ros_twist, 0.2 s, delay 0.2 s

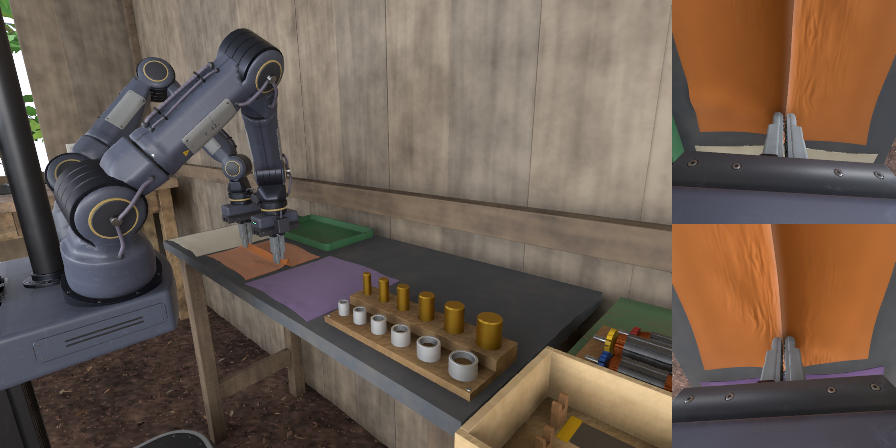R 442 -62 18, 0 0 -100, 100 0 0, 2. L 441 123 20, 0 0 -100, -100 0 0, 2. Base. Camera -17 -922 359, 58 77 -26, 79 -61 -6

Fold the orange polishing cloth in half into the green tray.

right_twist: {linear: {x: -0.001, y: 0.000, z: 0.080}, angular: {x: 0.00, y: 0.00, z: 0.00}}
right_gripper: {position: 0.000}
left_twist: {linear: {x: 0.003, y: 0.000, z: 0.081}, angular: {x: 0.00, y: 0.00, z: 0.00}}
left_gripper: {position: 0.000}
cmd_vel: {linear: {x: 0.000, y: 0.000}, angular: {z: 0.00}}
